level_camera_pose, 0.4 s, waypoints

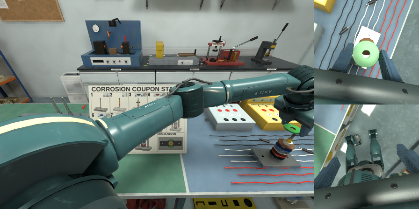R 292 51 55, 0 100 0, 72 0 -69, 110. L 478 312 323, 49 87 9, 18 0 -98, 49. Base. Head 44 34. Camera 501, 0 56 83, 100 0 0
R573513264500600500572500431110 L619578331549587509518500402049 B500500500 E500500

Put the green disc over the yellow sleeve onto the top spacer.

R574513264500600500572500431110 L620579330548587509519500402041 B514487501
